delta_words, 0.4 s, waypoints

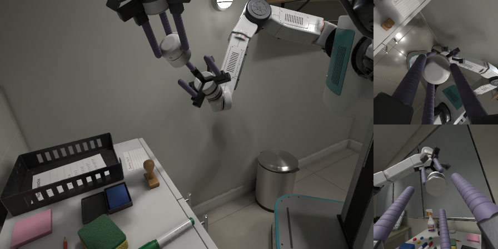R 0 98 598, -43 -64 -63, -45 -46 77, 90. L -40 37 539, 17 84 52, -8 -52 85, 60. Camera 407, -3 42 91, 100 7 0

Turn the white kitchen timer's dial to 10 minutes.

R left 24 up 35 near 34 L up 1 tipaway 0 close 10
